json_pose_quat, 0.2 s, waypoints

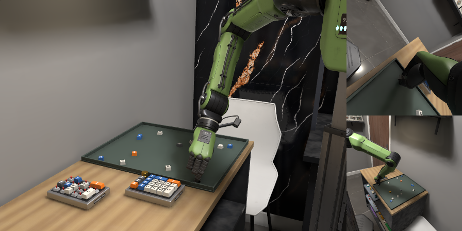R 209 -344 22, 15 -17 -97, 77 64 0, 3, tips 15 34 125, 15 60 126, 6 44 68, -10 41 59. Base. Camera 830 326 500, -59 -75 -31, -79 62 1
{"arm": {"position": [0.209, -0.344, 0.022], "rotation": [0.103, 0.423, 0.899, -0.046], "gripper": 0.003, "thumb": [0.015, 0.034, 0.125], "index": [0.015, 0.060, 0.126], "middle": [0.006, 0.044, 0.068], "ring": [-0.010, 0.041, 0.059]}, "base": [0.000, 0.000, 0.000]}

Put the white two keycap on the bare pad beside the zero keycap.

{"arm": {"position": [0.209, -0.345, 0.023], "rotation": [0.096, 0.421, 0.901, -0.049], "gripper": 0.000, "thumb": [0.016, 0.040, 0.123], "index": [0.017, 0.051, 0.123], "middle": [0.006, 0.044, 0.066]}}
